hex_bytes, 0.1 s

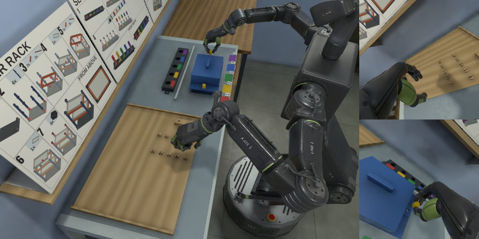R 170 823 1224, -7 100 -4, -98 -6 20, 11, tips 15 34 124, 24 60 125, 6 58 125, -10 43 57, -22 42 52. L 30 754 543, 0 100 0, 100 0 -7, 40, tips 15 -19 124, 23 -74 125, 6 -74 125, -10 -40 66, -22 -39 59. Base. Camera 1778, 0 75 66, 100 0 0

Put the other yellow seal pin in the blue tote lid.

7FB7F7822800800800FFF80080080080080080080080080080080080080080080080080080080080080094D800800800800800800800800800800800800800800800800800800
